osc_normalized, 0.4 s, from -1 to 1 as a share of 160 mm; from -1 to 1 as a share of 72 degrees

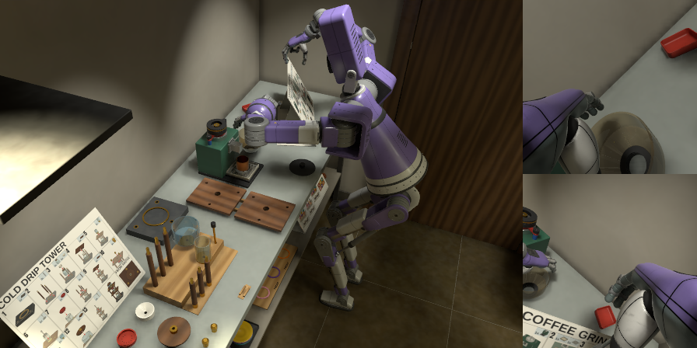R 422 -250 384, 0 0 -100, 99 15 0, 61, tips 15 9 125, 24 84 125, 7 85 126, -10 41 66. L 540 -20 105, 0 0 -100, -96 26 0, 96, tips 14 26 114, 21 -121 114, 4 -122 115, -12 -122 112. Base. Camera -195 1593 1313, 30 -71 -64, -92 -39 1

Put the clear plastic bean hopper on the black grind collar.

[0.000, 0.000, 0.000, 0.000, 0.000, 0.000, -0.27, 0.000, 0.000, 0.000, 0.000, 0.000, 0.000, 0.000, 0.000, 0.000, 0.000, 0.000, 0.000, 0.002, 0.000, -0.108, 0.000, 0.000, 0.000, -1.00, 0.001, -0.031, 0.016, 0.000, 0.042, 0.036, 0.000, 0.045, 0.035, 0.000, 0.045, 0.031, 0.000, 0.000, 0.000]
